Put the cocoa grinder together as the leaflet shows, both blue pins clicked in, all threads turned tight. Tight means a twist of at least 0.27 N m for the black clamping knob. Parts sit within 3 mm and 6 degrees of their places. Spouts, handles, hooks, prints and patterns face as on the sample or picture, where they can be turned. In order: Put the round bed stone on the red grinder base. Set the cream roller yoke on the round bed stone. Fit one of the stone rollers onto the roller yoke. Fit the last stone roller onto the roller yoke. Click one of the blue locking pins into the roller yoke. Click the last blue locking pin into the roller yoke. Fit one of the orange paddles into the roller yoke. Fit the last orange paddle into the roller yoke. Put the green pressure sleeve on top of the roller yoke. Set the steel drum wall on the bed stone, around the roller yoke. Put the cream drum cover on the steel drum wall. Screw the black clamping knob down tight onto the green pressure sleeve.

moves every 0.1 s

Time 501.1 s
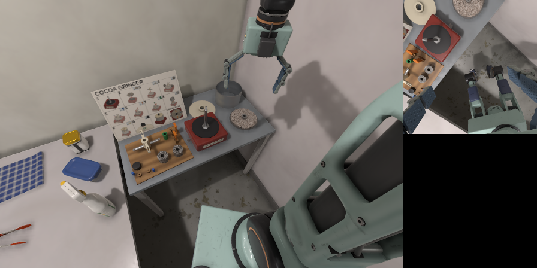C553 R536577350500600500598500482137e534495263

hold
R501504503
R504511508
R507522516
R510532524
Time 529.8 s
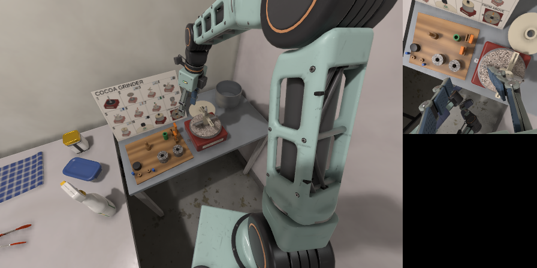C553 R481617371481598502547507588075e528508298

R467516477502482506500
R471521479502482506500
R473527480502482505500
R476531482502483505500
R477535483502482506500
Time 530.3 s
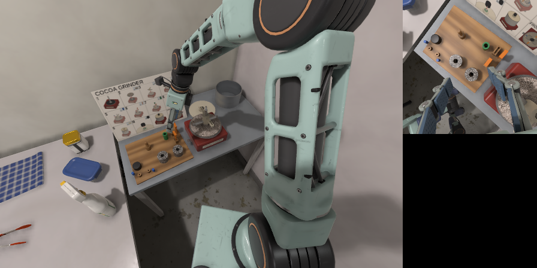C553 R466628360472596498517507598075e528511303

R479538486502482506500
R480540486502483506500
R481541485502483505500
R481541486502483505500
R481542487502483505500
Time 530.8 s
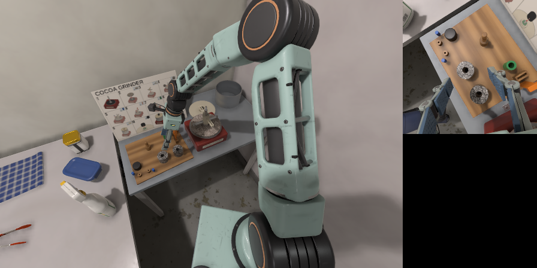C553 R454652351464593490479503598075e527525318

R485536490502487504500
R492527494501493503500
R497515498
R500506499
R500501500500500500500
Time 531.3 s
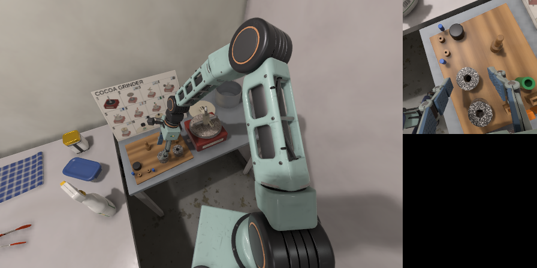C553 R449664348461591486467500594075e526535325

hold
hold
R500507496
R500514493
R499520494
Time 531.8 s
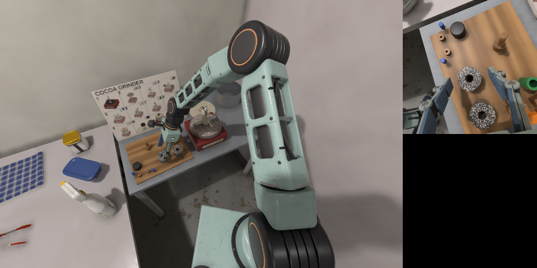C553 R449668346461591486466500594075e526537326

R499522497
R500522499
R500517500
R500509500e495505501
R500503500
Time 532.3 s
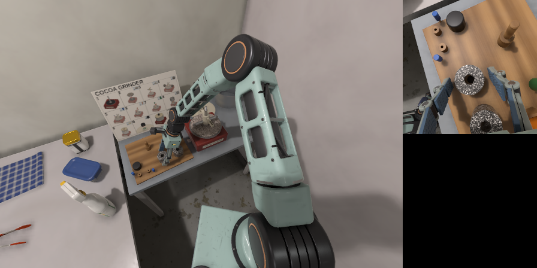C553 R449677346461591486466500594075e523543329

hold
hold
R500500500500499500460
R500500500500499500460
R500500500500500500460
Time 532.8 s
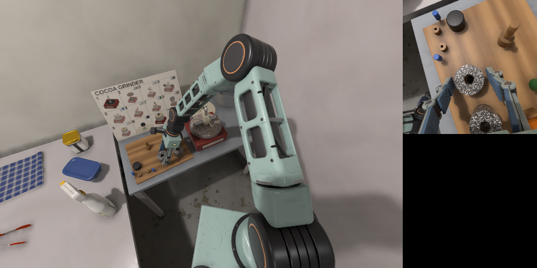C553 R449677346461591486466500594061e523543329

R500500500500501500460
R500500500500500500460
R500500500500500500490
R500500500500500500490
R500500500500500500490
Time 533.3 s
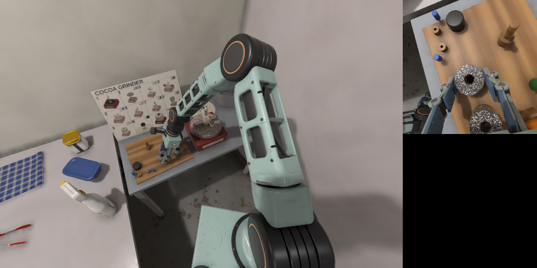C553 R449677346461591486466500594053e523543329

R500495500
R500487500
R501480501502500497500
R504476503504499491500
R504476504505499486500
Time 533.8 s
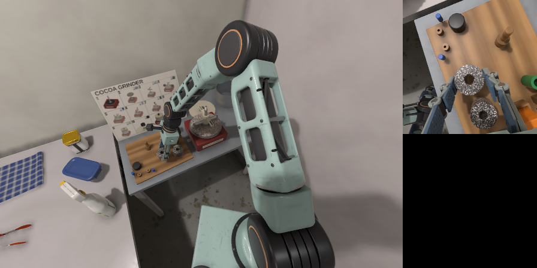C553 R450668346470595489465500594053e519535324

R504478505507500484500
R505480506508499483500
R505481506508499482500
R506482507507499482500
R507484508507499482500
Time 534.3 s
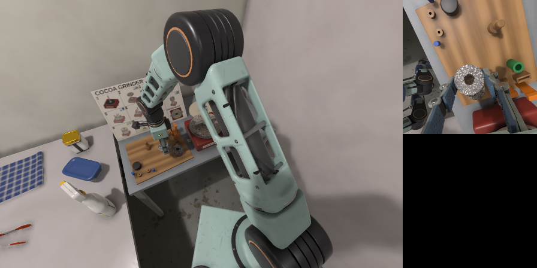C553 R453658349502600502463499593053e498525308

R508486509508499482500
R508489510508499482500
R509491511508499483500
R511493512508499483500
R511494512508499483500
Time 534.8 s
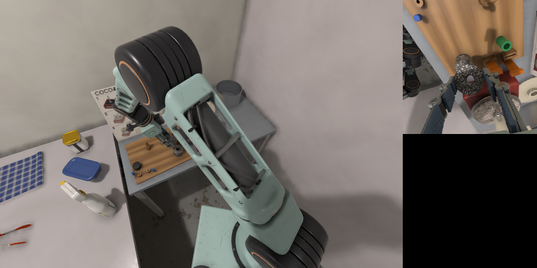C553 R459654355534593516461498592053e483529299

R511496513508499482500
R513497514508499482500
R513499515508499483500
R513499515508499483500
R513499514508499482500
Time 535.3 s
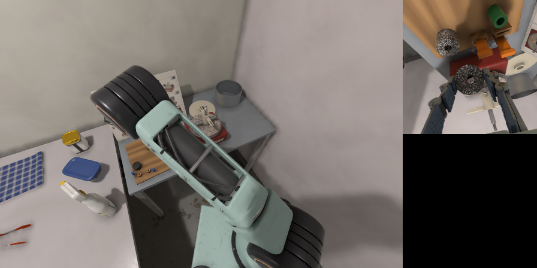C553 R466653363562573528459499591053e470542296

R513499514507499482500
R513498514507499483500
R513499515508499483500
R514501515508499483500
R515504513506499486500
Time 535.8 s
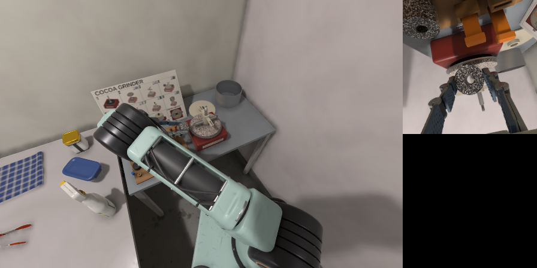C553 R473653371581545537458500591053e461561295

R514508510503499493500
R510508506
R505504503
R501500500500500500500
hold
hold
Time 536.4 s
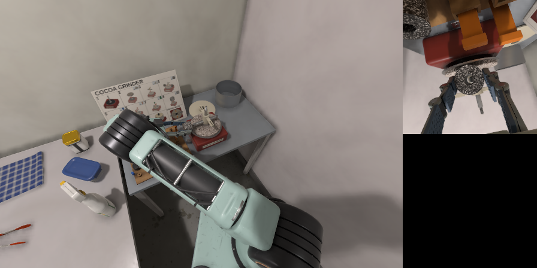C553 R477656373582542539457500591053e460566296

R504499502
R509499504500500499500
R514499506
R517499508
R521499510
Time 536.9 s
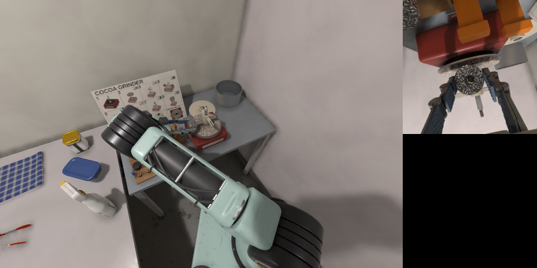C553 R484655376582541539458500591053e462565298

R522500511
R520499510
R515499507
R508500503e499500499
hold
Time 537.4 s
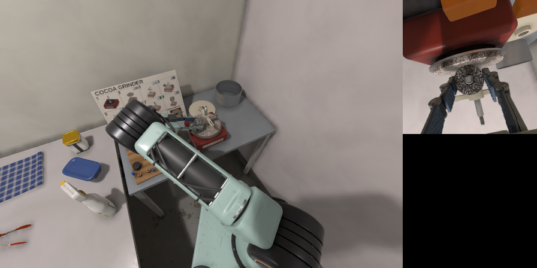C553 R492656380582542538458500591053e464563300

hold
R500499500501500500500
hold
hold
R500500500500500500522
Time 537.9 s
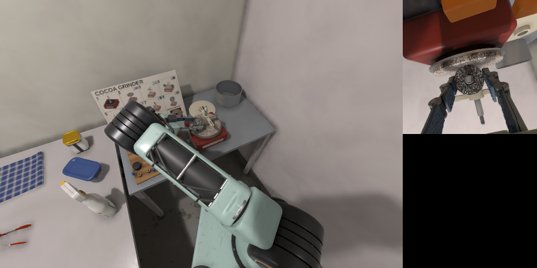C553 R491656380582541539457500590053e463563300

hold
hold
hold
R499499500
R496493498
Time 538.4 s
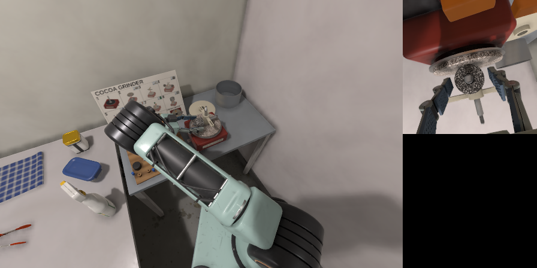C553 R491655380582541539457500590075e463563300

R490487494499499500500
R482487485497496503500
R476491477496492506500
R473499471494488508500
R472507468493486509500
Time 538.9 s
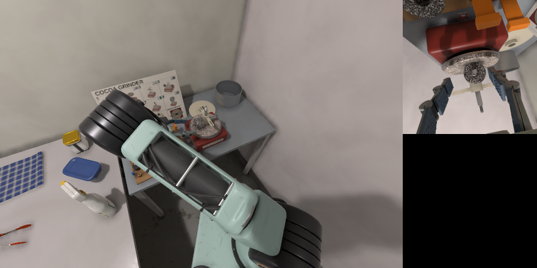C553 R480651369572552547444501583075e463550291

R473511468492486510500
R474513469492486510500
R476517471492487509500
R478521474492487509500
R485522483495491506500
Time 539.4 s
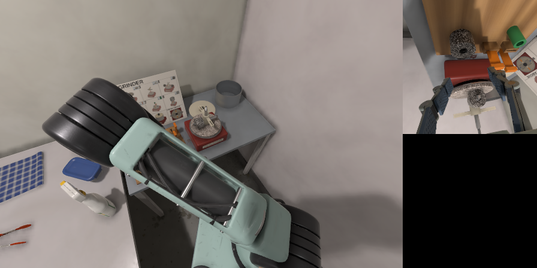C553 R466661353548569554425500566075e465538282

R494519493497496503500
R498511499
hold
R500500500
hold
R500501500
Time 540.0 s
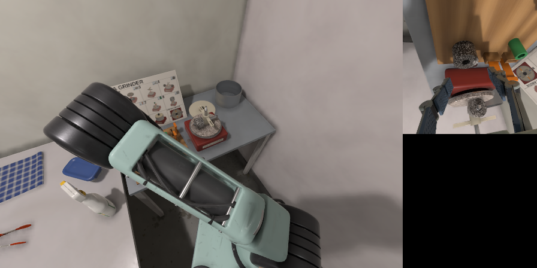C553 R465665353546571554424500565075e464539282

R500507500
R500515500
R500521500
R501523500
R500521500
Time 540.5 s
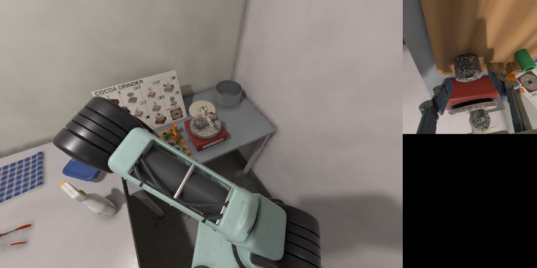C553 R466674353546571554424500565075e460546283

R499517500
R500510499
hold
hold
hold
R500500500500500500460
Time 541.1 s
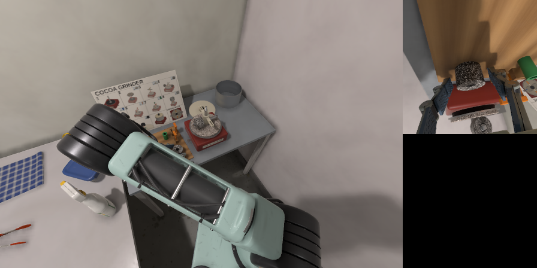C553 R465678352546571554424500565075e459550283

R500500500500500500460
R500500500500500500460
R500500500500500500460
R500500500500500500460
R500500500500500500490
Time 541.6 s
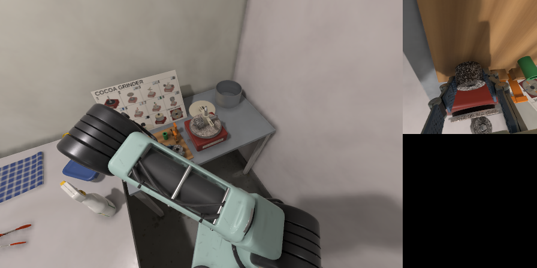C553 R465678352546571554424500565053e459550283

R500499500500500500490
R500492500500500500490
R500482500500500501500
R500467500498501503500
R500454500496502506500
